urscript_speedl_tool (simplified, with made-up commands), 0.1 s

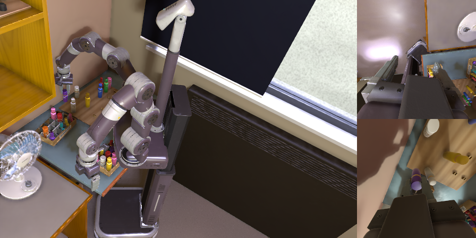R -440 1268 1398, -1 100 1, 98 1 19, 27. L -147 1071 676, -1 100 -1, -68 0 73, 94. Base. Camera 1426, 15 69 71, 98 -21 0

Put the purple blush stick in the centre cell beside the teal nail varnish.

right: speedl(in_tool([-0.142, -0.064, -0.142, -0.01, 0.00, -1.66]), a=5)
right: rq_move(199)
left: speedl(in_tool([0.000, -0.005, 0.001, 0.00, 0.00, 0.00]), a=5)
left: rq_move(0)
set_base([0.000, 0.000, 0.00])
